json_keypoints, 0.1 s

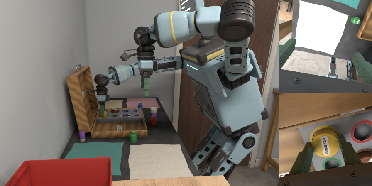R 671 -124 862, 0 0 -100, 0 -100 0, 49. L 446 288 1121, 0 0 -100, 0 -100 0, 110. Base. Camera 526 1061 1332, -7 -96 -28, -100 7 0
{"right": {"points": [670.3, -123.1, 982.2, 670.8, -89.4, 862.0, 670.6, -158.1, 862.4]}, "left": {"points": [446.0, 287.5, 1241.0, 446.2, 222.5, 1121.0, 446.1, 352.5, 1121.0]}, "base": [0.0, 0.0, 0.000]}

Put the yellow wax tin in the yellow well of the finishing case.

{"right": {"points": [670.2, -123.0, 978.2, 670.7, -91.2, 858.0, 670.7, -156.3, 858.4]}, "left": {"points": [445.9, 287.6, 1241.0, 446.2, 222.5, 1121.1, 446.0, 352.5, 1121.0]}, "base": [-0.2, 0.1, 0.000]}
